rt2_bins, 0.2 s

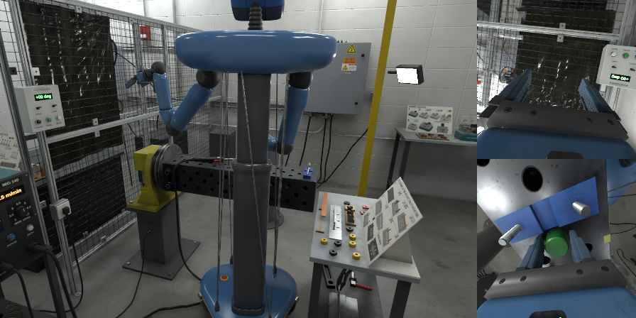R 435 -12 169, 0 0 -100, -90 43 0, 51. L 346 677 669, 46 78 -42, -86 50 0, 94. Base. Camera -1322 13 791, 95 4 -31, 4 -100 1

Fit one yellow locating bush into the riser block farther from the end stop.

0 128 128 135 128 128 128 110 128 128 128 128 128 128 0 128 128 128
